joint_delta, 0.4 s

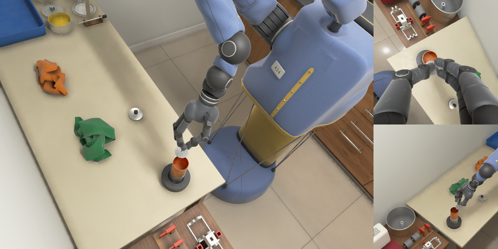R joints 133 25 -113 128 -58 3 -132, 657 16 251, 39 18 -90, 78 -59 22, 0, tips 0 -12 176, 15 6 176, -15 14 178. Torso joints 575. Base. Camera 1045 311 1113, -42 -34 -84, -81 57 17

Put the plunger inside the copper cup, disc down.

R488460501471492494503500t500504498i500500500m500495498 B500500500
